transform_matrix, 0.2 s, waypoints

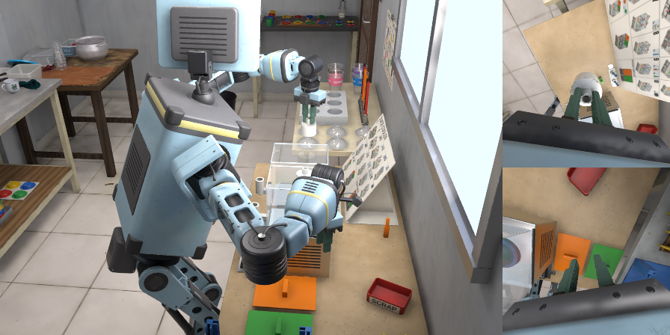R 301 -404 241, 0 0 -100, 0 -100 0, 29. L 542 178 329, -1 0 -100, 51 -86 0, 20. Base. Camera -242 -1356 1109, 29 82 -50, 94 -35 -3
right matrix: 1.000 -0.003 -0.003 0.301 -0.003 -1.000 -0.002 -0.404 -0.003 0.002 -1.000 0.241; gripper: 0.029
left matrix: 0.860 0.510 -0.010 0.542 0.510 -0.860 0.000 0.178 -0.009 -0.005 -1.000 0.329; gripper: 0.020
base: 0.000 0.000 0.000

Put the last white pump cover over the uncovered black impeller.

right matrix: 1.000 -0.003 -0.003 0.299 -0.003 -1.000 -0.001 -0.404 -0.003 0.001 -1.000 0.241
left matrix: 0.625 0.781 -0.003 0.590 0.781 -0.625 -0.004 0.135 -0.005 0.001 -1.000 0.415; gripper: 0.000
